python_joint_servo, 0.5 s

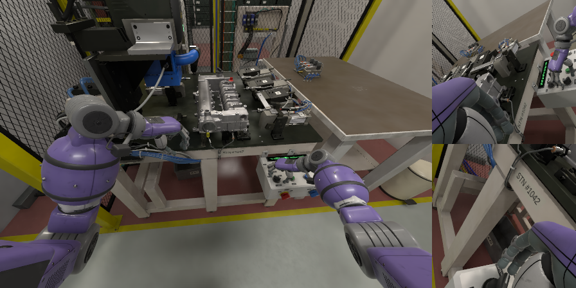R joints 43 24 -15 52 63 -66 -70, 518 -247 809, 0 0 -100, 56 83 0, 52, tips 15 13 124, 24 80 125, 6 81 126, -10 40 66. L joints 29 27 1 132 55 -98 -7, 395 157 1096, 13 -12 -98, -73 66 -18, 21, tips 15 -29 124, 23 -65 125, 6 -65 125, -10 -40 66. Torso joints 528. Base. Head 6 45. Camera 99 9 1426, 70 7 -71, 10 -99 0
right.servo_j([0.743, 0.415, -0.266, 0.900, 1.103, -1.144, -1.220])
right.gripper.move(0.052)
right.move_thumb(0.015, 0.013, 0.124)
right.move_index(0.024, 0.080, 0.125)
right.move_middle(0.006, 0.081, 0.126)
right.move_ring(-0.010, 0.040, 0.066)
left.servo_j([0.509, 0.467, 0.017, 2.304, 0.962, -1.705, -0.123])
left.gripper.move(0.021)
left.move_thumb(0.015, -0.029, 0.124)
left.move_index(0.023, -0.065, 0.125)
left.move_middle(0.006, -0.065, 0.125)
left.move_ring(-0.010, -0.040, 0.066)
torso.move(0.528)
base.move(0.000, 0.000, 0.000)
head.move(0.105, 0.784)

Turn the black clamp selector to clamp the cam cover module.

right.servo_j([0.742, 0.415, -0.266, 0.901, 1.102, -1.142, -1.221])
right.gripper.move(0.025)
right.move_thumb(0.015, 0.028, 0.124)
right.move_index(0.024, 0.068, 0.125)
right.move_middle(0.006, 0.066, 0.125)
right.move_ring(-0.009, 0.040, 0.066)
left.move_thumb(0.016, -0.028, 0.124)
left.move_index(0.023, -0.064, 0.125)
left.move_ring(-0.010, -0.040, 0.065)
